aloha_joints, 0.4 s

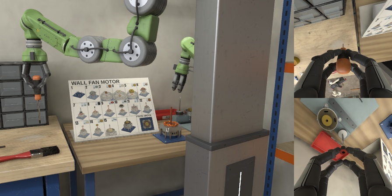R joints 18 -24 82 52 57 -129 -95, 500 -282 194, 18 13 -98, -59 80 0, 11, tips 18 -12 146, 18 15 146, -18 7 146, -18 -7 146. L joints 35 9 71 37 111 159 144, 483 473 269, 0 0 -100, -38 -93 0, 7, tips 19 12 146, 18 -11 146, -18 -11 146, -18 12 146. Torso joints 842. Base. Camera -663 665 423, 83 -53 -19, -54 -84 1
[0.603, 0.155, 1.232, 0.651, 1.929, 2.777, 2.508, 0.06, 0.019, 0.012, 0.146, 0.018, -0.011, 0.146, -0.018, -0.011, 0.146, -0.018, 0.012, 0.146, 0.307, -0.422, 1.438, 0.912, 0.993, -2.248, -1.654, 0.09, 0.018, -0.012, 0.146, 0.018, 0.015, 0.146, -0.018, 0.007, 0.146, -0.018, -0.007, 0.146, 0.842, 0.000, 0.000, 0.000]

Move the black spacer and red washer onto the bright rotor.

[0.603, 0.156, 1.233, 0.650, 1.928, 2.778, 2.508, 0.00, 0.017, 0.003, 0.142, 0.020, 0.007, 0.138, -0.016, 0.007, 0.138, -0.016, -0.009, 0.136, 0.312, -0.422, 1.407, 0.923, 0.973, -2.217, -1.681, 0.00, 0.018, -0.010, 0.145, 0.018, 0.011, 0.145, -0.018, 0.004, 0.145, -0.018, -0.004, 0.144, 0.842, 0.000, 0.000, 0.000]
